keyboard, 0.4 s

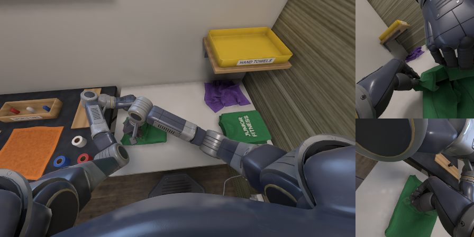R -189 595 245, 23 97 3, -97 23 7, 0, tips 13 40 124, 22 50 126, 2 51 126, -12 47 121, -28 49 109. L -205 595 386, 45 89 5, -86 44 -27, 0, tips 14 -43 125, 22 -54 127, 1 -53 126, -13 -47 122, -28 -49 109. Base. Head -6 60. Camera 1496, 0 87 50, 100 0 0

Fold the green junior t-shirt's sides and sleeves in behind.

R> a21 f31 s1 l1 L> a21 f30 s1 l2
